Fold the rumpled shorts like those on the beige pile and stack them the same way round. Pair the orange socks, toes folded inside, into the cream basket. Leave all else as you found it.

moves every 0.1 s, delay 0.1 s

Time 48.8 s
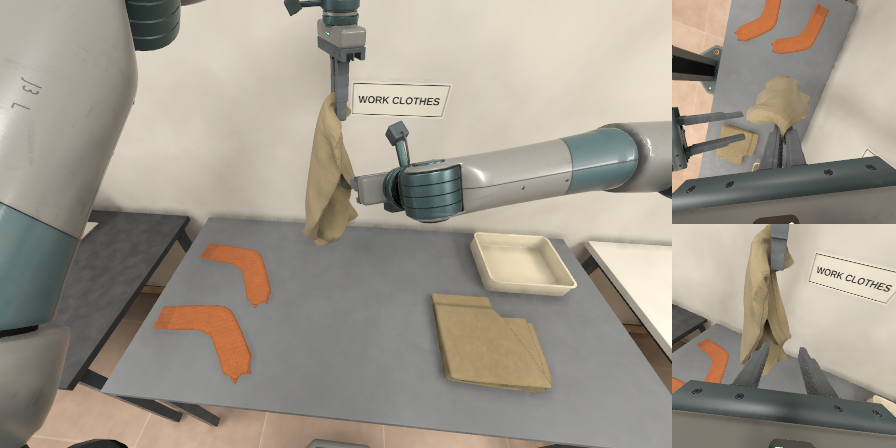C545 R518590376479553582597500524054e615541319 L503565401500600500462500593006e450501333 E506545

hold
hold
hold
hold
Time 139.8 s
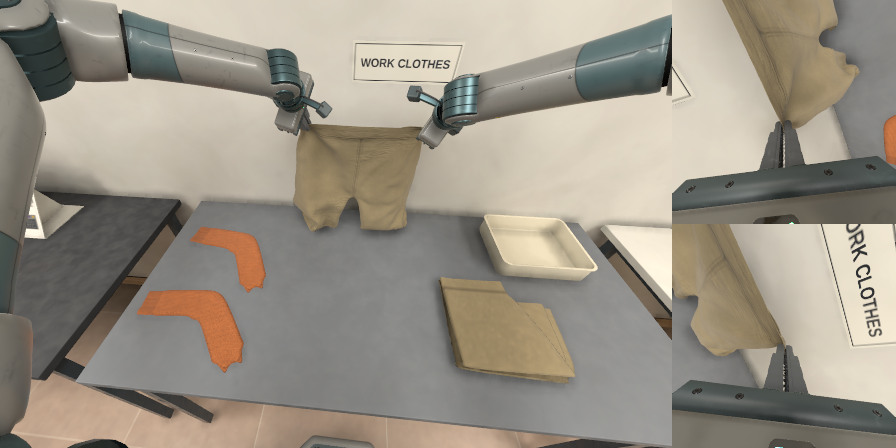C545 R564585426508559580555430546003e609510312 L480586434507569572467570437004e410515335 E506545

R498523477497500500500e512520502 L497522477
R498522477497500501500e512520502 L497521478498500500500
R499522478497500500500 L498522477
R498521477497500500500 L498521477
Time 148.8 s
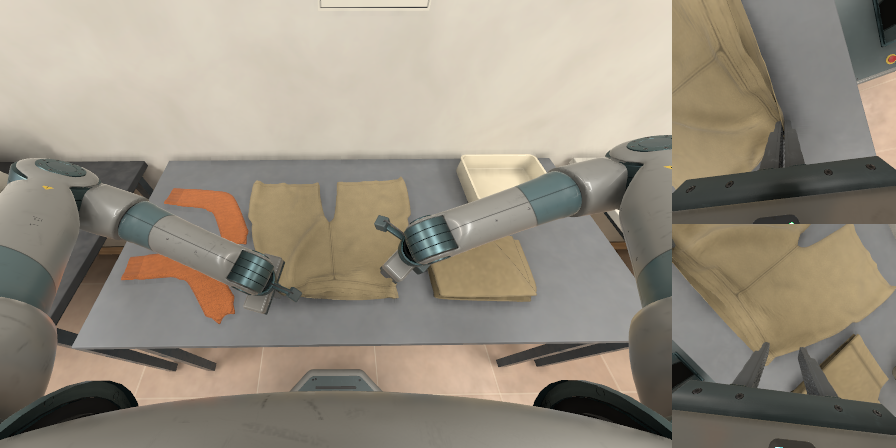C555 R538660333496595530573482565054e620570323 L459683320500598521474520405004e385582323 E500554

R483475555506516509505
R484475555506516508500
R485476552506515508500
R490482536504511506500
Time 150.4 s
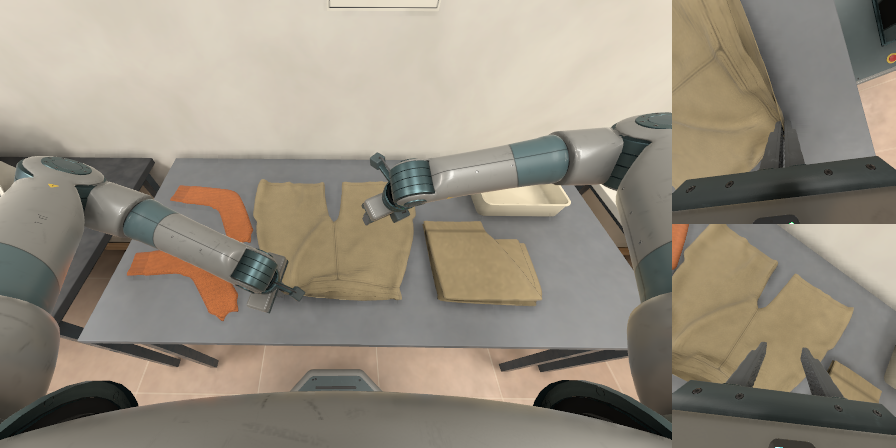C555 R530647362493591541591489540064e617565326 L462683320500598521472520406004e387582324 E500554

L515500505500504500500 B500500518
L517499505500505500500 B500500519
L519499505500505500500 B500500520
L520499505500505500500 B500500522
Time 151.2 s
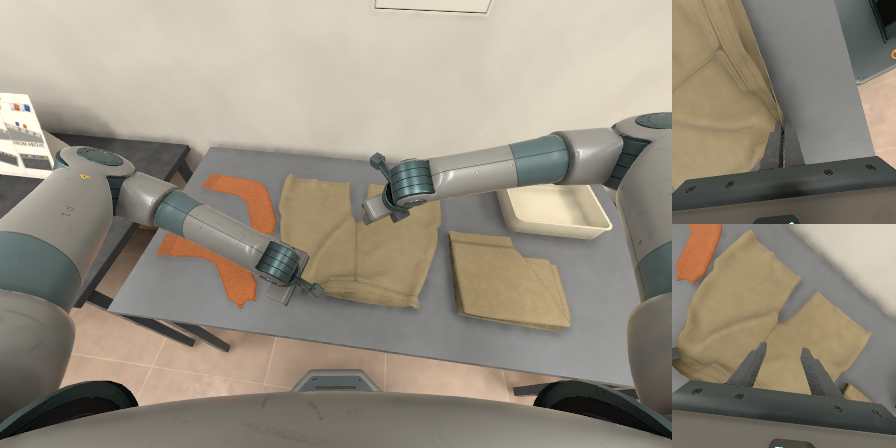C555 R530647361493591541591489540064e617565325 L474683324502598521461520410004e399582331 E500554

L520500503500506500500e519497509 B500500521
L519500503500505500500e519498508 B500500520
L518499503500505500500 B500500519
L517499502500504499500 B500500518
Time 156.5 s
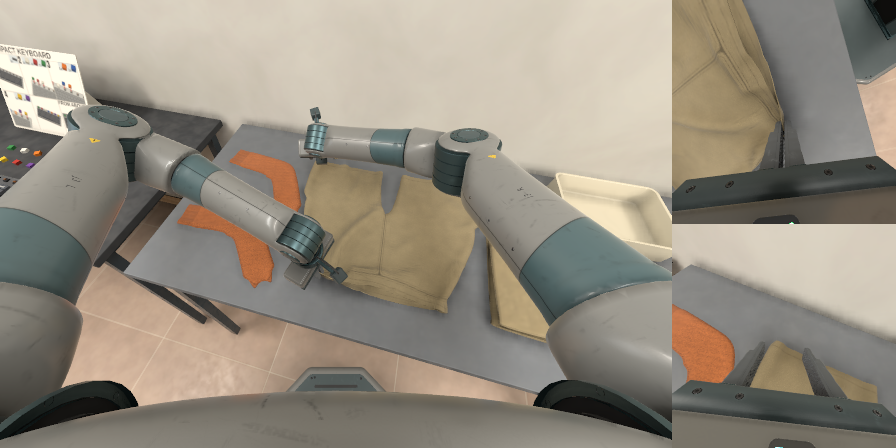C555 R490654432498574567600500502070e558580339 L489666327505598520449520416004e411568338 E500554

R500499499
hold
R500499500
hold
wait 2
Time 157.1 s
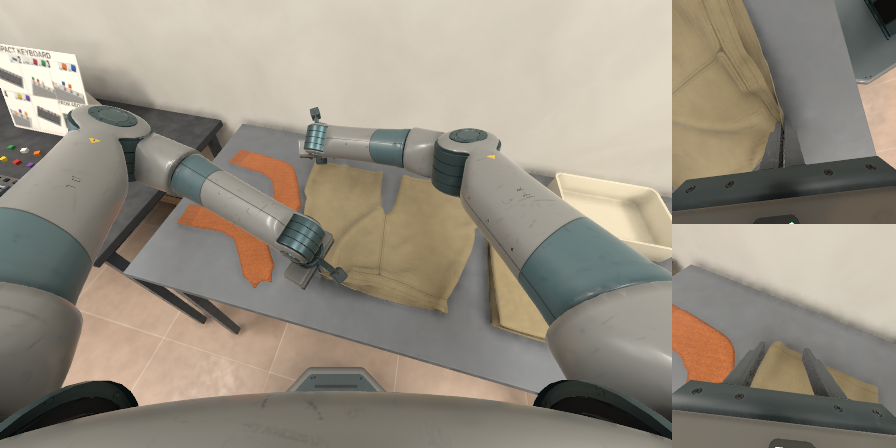C555 R490654432498574567600500503070e558580339 L489666327505598520449520416004e411569338 E500554

R498503502500503500497
R495508505500506500500
R492512507500508500500
R491514507500508500495
R494518507
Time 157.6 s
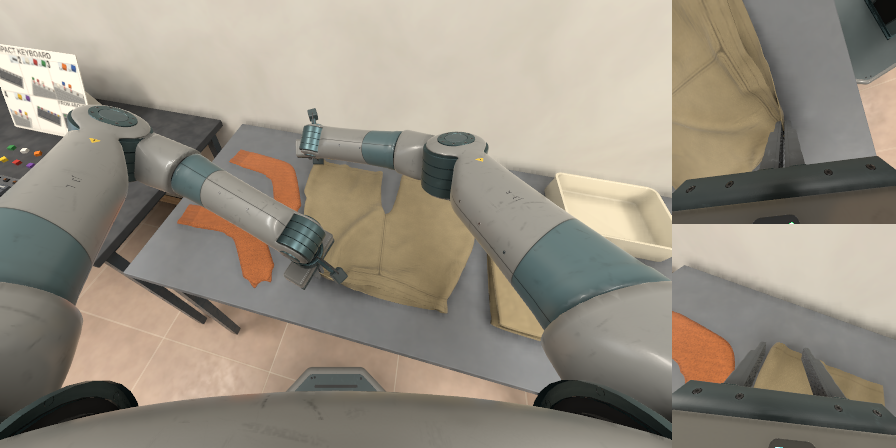C555 R488656434502574567600500497067e551581338 L489666327505598520449520416004e411569338 E500554

R498519505
R502514503
R502507500
hold
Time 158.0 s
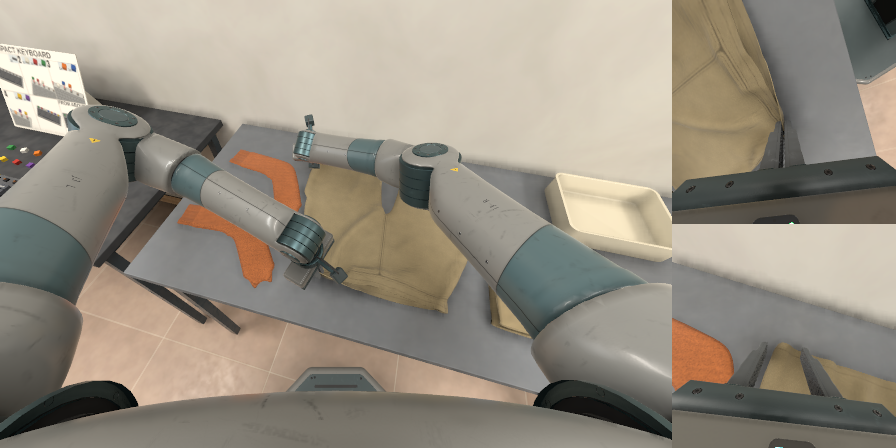C555 R487663437505575566600500492062e543585336 L489666327505598520449520416004e411569338 E500554

hold
hold
R501500499
R501501499
R501503499
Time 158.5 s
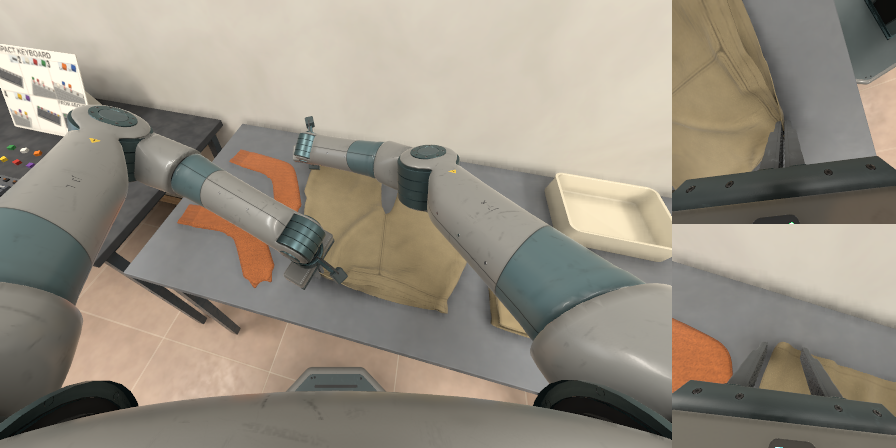C555 R487664437505574567600500493062e542585336 L489666327505598520449520416004e411569338 E500554

R501503498
R501504498
R501504498
R501504498
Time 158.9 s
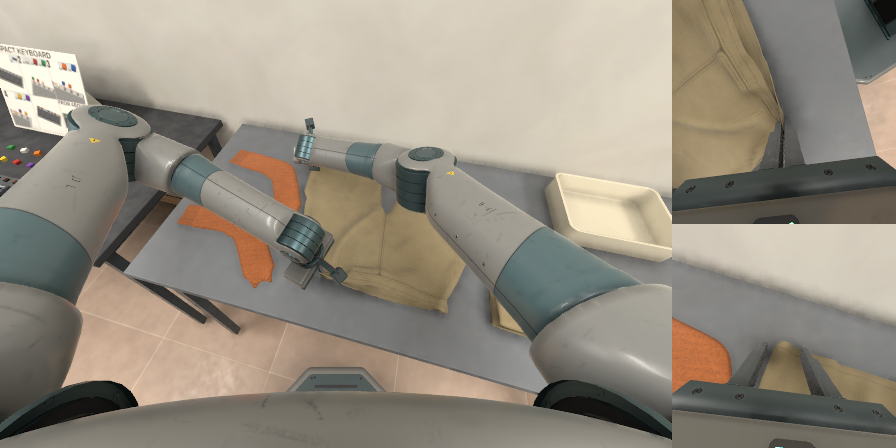C555 R487665437505574567600500493062e541586335 L489666327505598520449520416004e411569338 E500554

R501504498
R501504498
R501504498
R501506498500501500500
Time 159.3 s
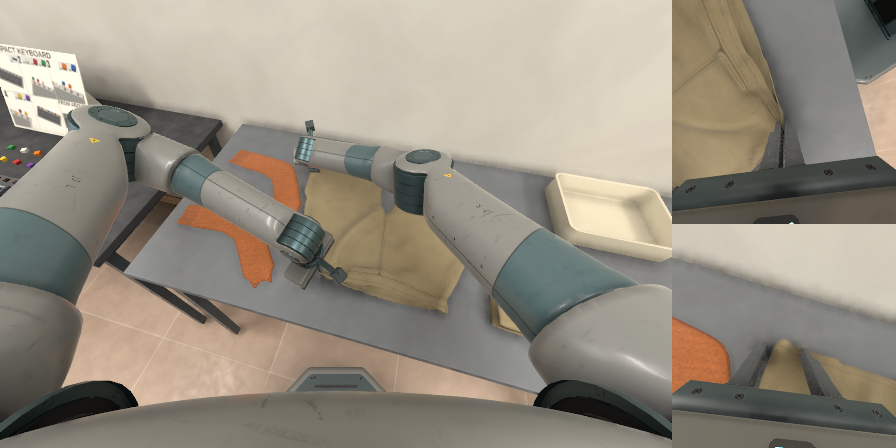C555 R487667437505574567600500493062e540587335 L489666327505598520449520416004e411569338 E500554

R501499499500500500500
hold
hold
R501499498
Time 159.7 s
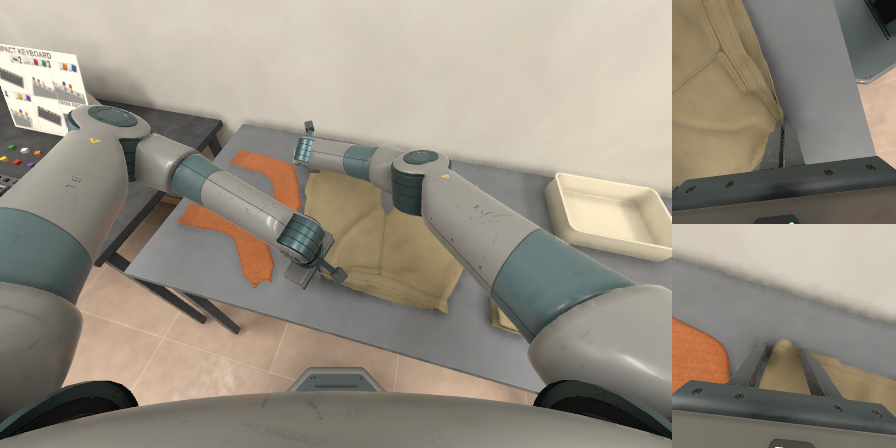C555 R487667437506574567600499493062e540587335 L489666327505598520449520416004e411569338 E500554

hold
R501499498
R501499498500500501484
hold
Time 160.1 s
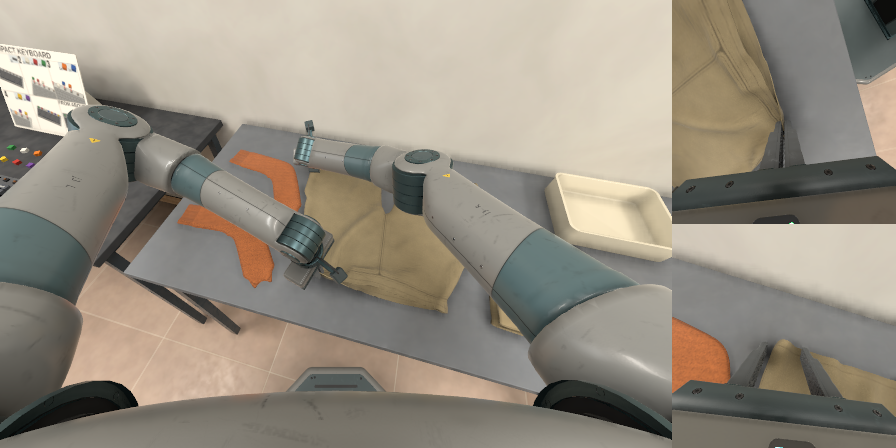C555 R487666437505574567600499493062e540587335 L489666327505598520449520416004e411569338 E500554

R502500498500501500483
R502500498
R502500498500500500490
R503500498500500500490
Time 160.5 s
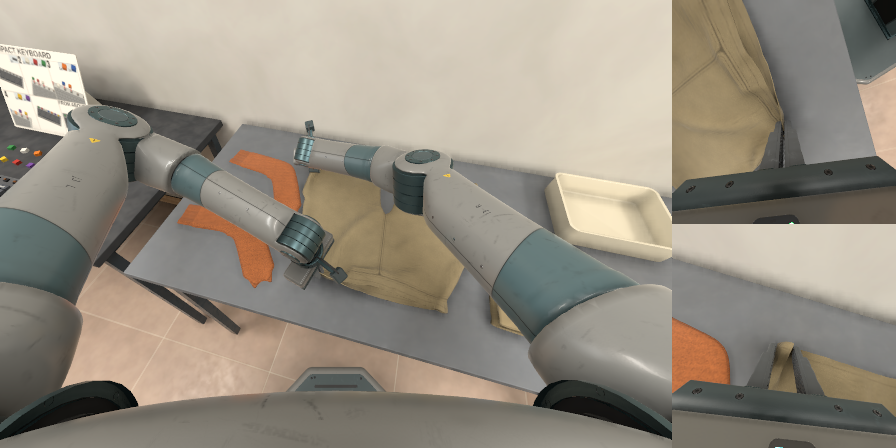C555 R487667437506574567600500492031e540587335 L489666327505598520449520416004e411569338 E500554

R503500498500500500490
R503500498500500500490
R503500498499500500494
R503500498499500500494
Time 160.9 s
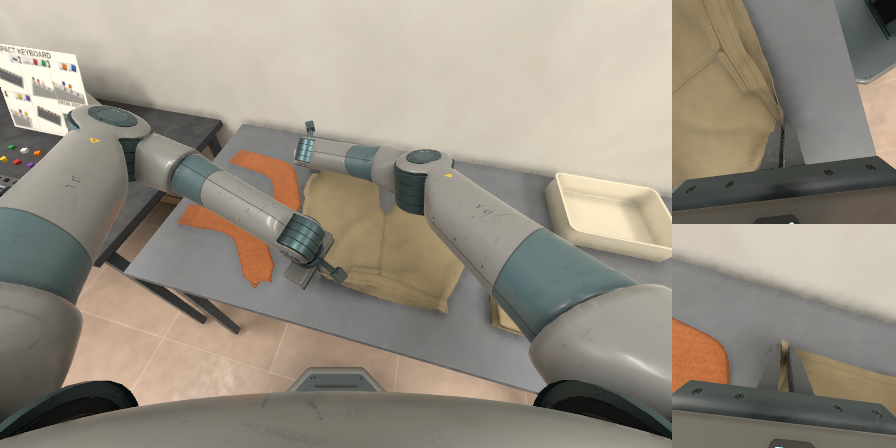C555 R487667437506574567600500492013e541587335 L489666327505598520449520416004e411569338 E500554

R502500498500500500495
R502500499500500500495
R502500499500500500495
hold
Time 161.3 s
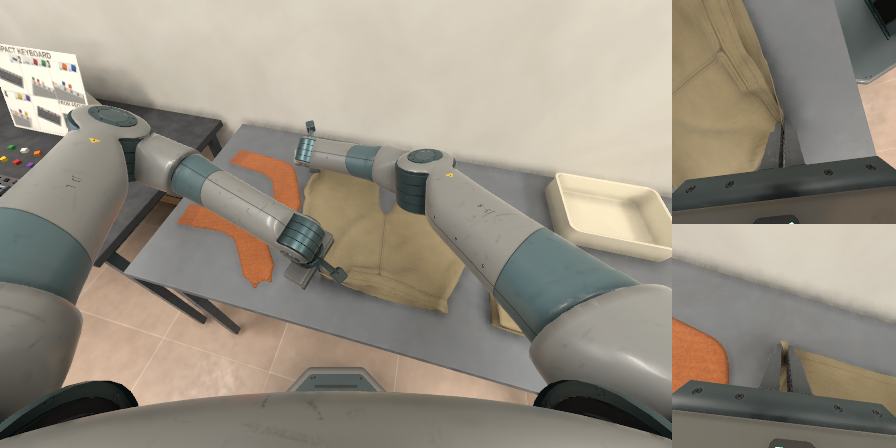C555 R488666437506574567600500492009e541587335 L489666327505598520449520416004e411569338 E500554

hold
R502492498 L501495499500504500500
R502484498499500501500 L501490499500508500500
R503477498 L502486499500511500500
R504472498 L502484498500512501500
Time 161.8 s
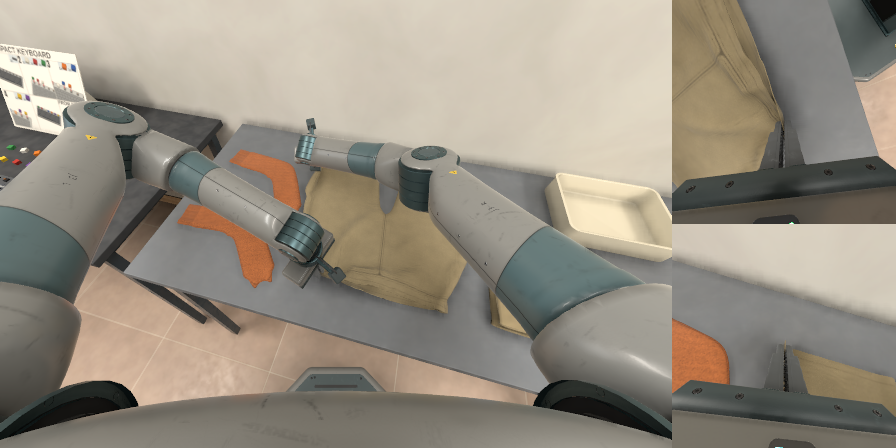C555 R488665436506574567600500492003e543586336 L489665327506598520446520418004e411567338 E500554

R506470498 L503484498500512501500
R507470498499500500500 L504483498500513501500
R508469497 L506483497500513501500
R510468497 L506482497501514501500
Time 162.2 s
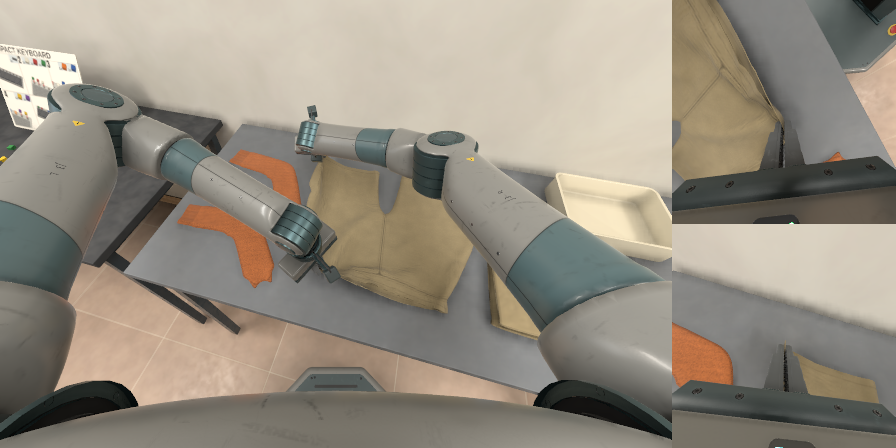C555 R490654436505575566600500492003e548580338 L490659327509598519433520428004e410561339 E500554

R512467496 L508482496501514501500
R515467496 L509481496501515500500
R517466495499501500500 L511481496501515501500
R519466495 L512480496501516501500
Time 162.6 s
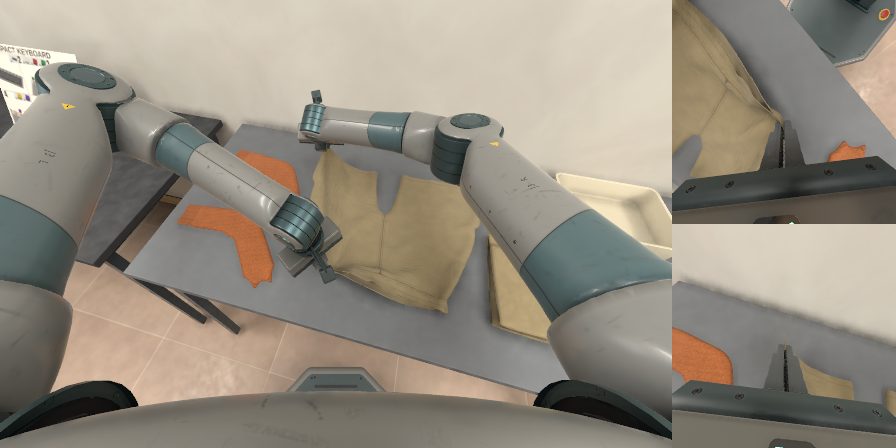C555 R494643435505575566600500492003e556574341 L492653326511598519422520441004e412554339 E500554

R521466494 L514481495501516501500
R524467493 L515481495501516500500
R527466493 L517481494501517500500
R529467492499501500500e531486499 L518481494502517501500
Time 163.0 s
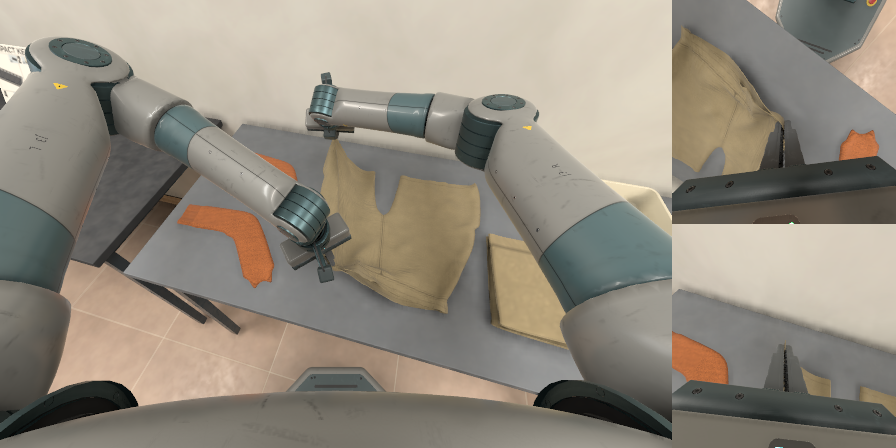C555 R501632433506576565600500491003e565566342 L497646325514597518412520457004e415547340 E500554

R532468491e533485498 L520482493502518501500
R534470491e534486497 L521483493502518501500e521478502
R537470491 L523483492502518500500
R539472490499500500500 L525484492502518500500
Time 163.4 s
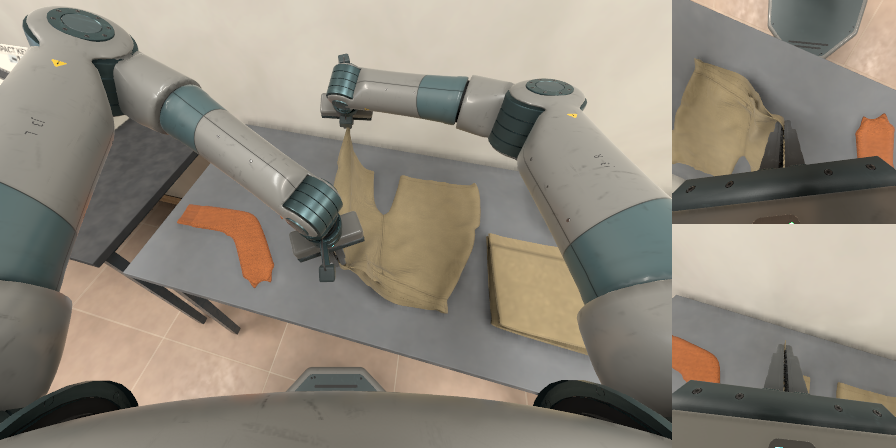C555 R512621431506576564600500490003e577560341 L504640323516597517405520478004e421540341 E500554

R541474489 L525485492502518501500
R543476489499501500500 L527486491503519501500
R545479489 L528487491503519501500
R546480489499501500500 L529489491503519500500
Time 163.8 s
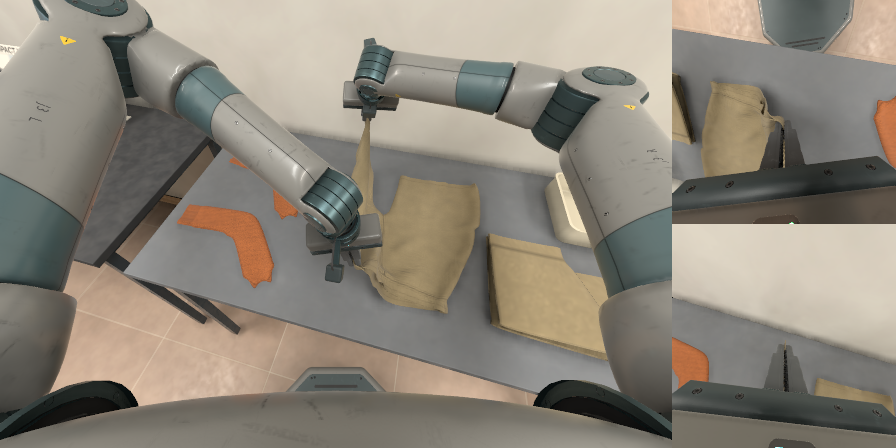C555 R526613427506577564599500490003e591555338 L513635320519597516402519500004e430534342 E500554

R547483488 L529491490503519500500
R548486487 L530492490503519500500
R549488487499501500500 L530493490504519501500
R550491487 L531494490504519501500
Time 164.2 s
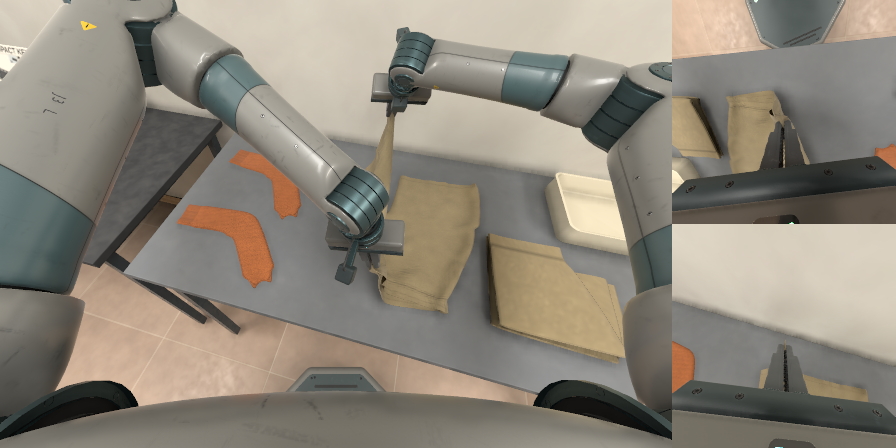C555 R542608423506577563599500489003e606551333 L523633318522596515404518523004e440530342 E500554

R550494487 L531496490504519501500
R550497487 L530498490504519500500
R549500487499500500500 L530500491504519500500
R548503487499501500500 L529501490504519500500
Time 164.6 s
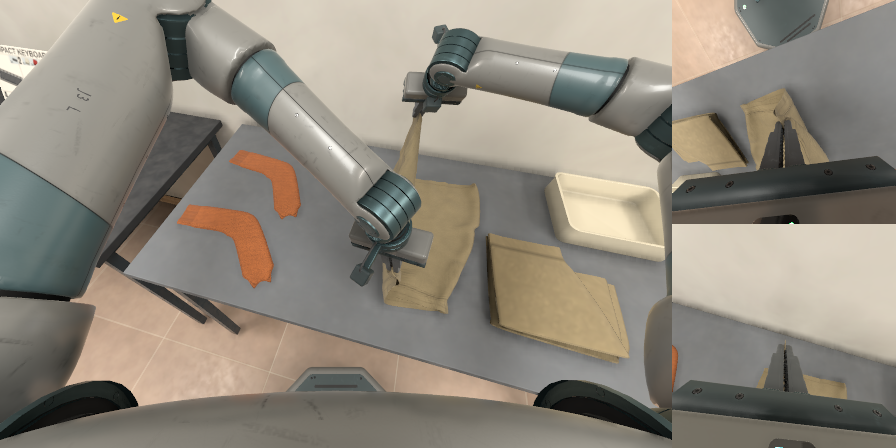C555 R560606419507578562599501489003e620550325 L534632315524596515412515545004e451527341 E500554

R547506487 L529503491504519501500
R546509487 L528504490504519501500
R545511487499500500500 L528506491504518501500
R543513488 L527508491504518501500
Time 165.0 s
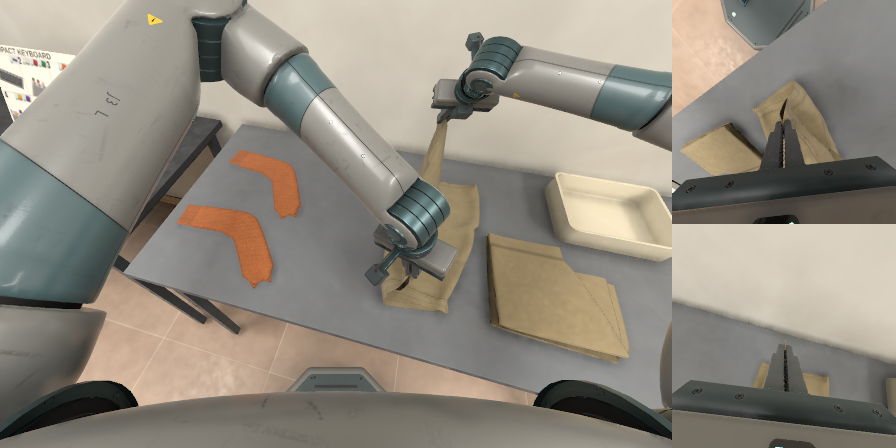C555 R576609415507578562599501488003e632551316 L544633312526596514424511564004e461527339 E500554

R541516489499501500500 L525509492505518501500
R540519489 L524510492505518501500
R538521490 L523511492505518501500
R536521490 L522512492505518501500e521514496
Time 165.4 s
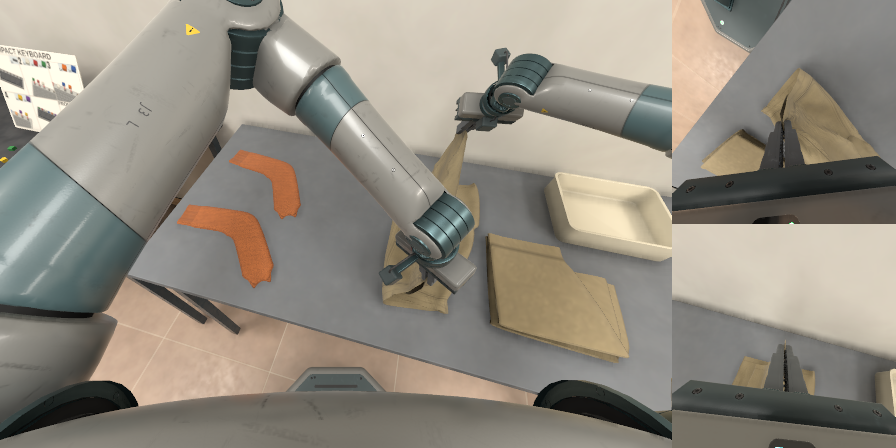C555 R591615411507579561599501488003e640554307 L553637310527595513440506580004e471528337 E500554

R533523491499501499500 L520513493505517501500e514524500
R530525491 L518514493504517501500e511532501
R527527492 L516514494504516501500e507534502
R525528492 L515515494504516501500e507536501
